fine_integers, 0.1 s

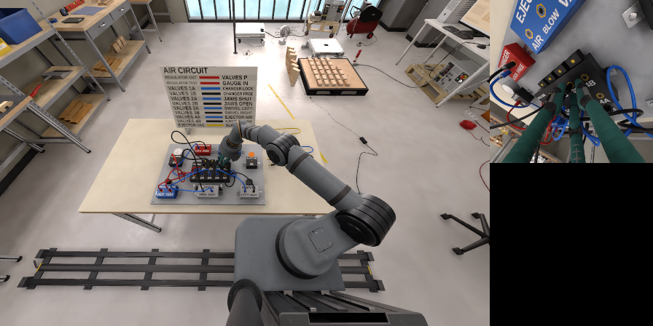R 508 307 61, 0 41 -91, 3 -91 -41, 24. Base. Head 0 57. Camera 10 169 842, 54 0 -84, 0 -100 0
50805,30712,6137,-27205,-396,-28,2437,0,0,0,-19,9984

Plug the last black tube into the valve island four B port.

50904,30211,7037,-27206,-404,-37,2439,-3,16,0,-24,9985
